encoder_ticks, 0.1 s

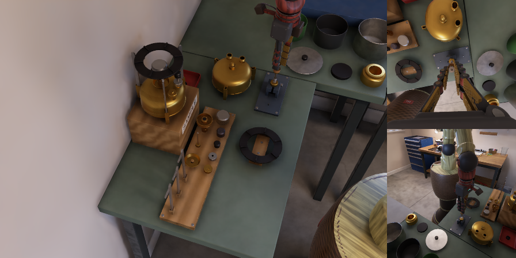R joints 23 17 30 86 0 48 142, 578 -227 155, 0 0 -100, 25 -97 -1, 16. Torso joints 266. Camera 83 616 1162, 41 -40 -82, -71 -70 -2
2306,2237,2392,3022,2052,2589,3669,16,266

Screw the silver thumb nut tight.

2305,2236,2393,3022,2048,2588,3895,11,266
